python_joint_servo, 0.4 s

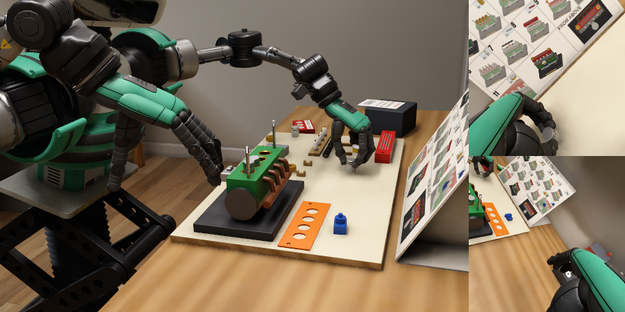R joints 122 93 -76 107 107 -83 -12, 459 -398 1028, 0 1 -100, 87 50 1, 96, tips 15 -12 123, 21 106 124, 4 106 125, -13 107 122, -28 104 102. L joints 108 60 -95 109 65 -61 46, 593 196 843, -1 1 -100, -98 18 1, 14, tips 15 -32 124, 24 -60 125, 6 -62 125, -10 -40 63, -21 -39 57. Torso joints 141. Base. Camera 759 -907 1256, -35 87 -34, 93 36 -6
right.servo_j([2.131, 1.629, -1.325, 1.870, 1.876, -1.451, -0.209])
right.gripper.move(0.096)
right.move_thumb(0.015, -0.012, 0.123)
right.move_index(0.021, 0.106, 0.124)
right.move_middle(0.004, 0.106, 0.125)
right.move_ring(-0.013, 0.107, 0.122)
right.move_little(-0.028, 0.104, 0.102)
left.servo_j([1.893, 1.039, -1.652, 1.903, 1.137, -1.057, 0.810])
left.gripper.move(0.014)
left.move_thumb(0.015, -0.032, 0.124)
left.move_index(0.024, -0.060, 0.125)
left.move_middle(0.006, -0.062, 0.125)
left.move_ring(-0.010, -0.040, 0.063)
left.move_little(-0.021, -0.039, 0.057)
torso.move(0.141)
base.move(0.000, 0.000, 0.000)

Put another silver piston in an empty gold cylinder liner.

right.servo_j([2.131, 1.629, -1.325, 1.869, 1.876, -1.451, -0.210])
left.servo_j([1.957, 1.012, -1.589, 1.953, 1.194, -1.178, 0.845])
left.gripper.move(0.000)
left.move_thumb(0.016, -0.043, 0.121)
left.move_index(0.023, -0.054, 0.124)
left.move_middle(0.006, -0.057, 0.124)
left.move_ring(-0.009, -0.040, 0.059)
left.move_little(-0.020, -0.040, 0.055)
